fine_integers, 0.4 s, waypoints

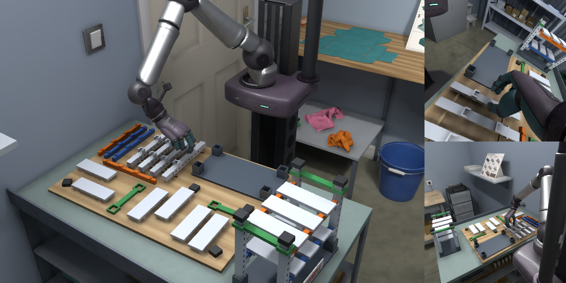R 455 -54 87, -21 -1 -98, -4 100 0, 27, tips 15 26 124, 23 68 125, 6 68 125, -10 40 66, -22 39 60. Base. Camera 1461 785 969, -68 -49 -55, -57 82 -2
45483,-5421,8672,613,-29278,41,2664,1508,2608,12446,2349,6771,12503,592,6773,12504,-1005,3995,6613,-2174,3917,5959,0,0,0

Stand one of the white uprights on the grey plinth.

45516,-5503,3736,609,-29301,61,2696,1513,2566,12478,2354,6787,12507,590,6788,12510,-1011,4043,6603,-2115,3922,6014,-5,11,0
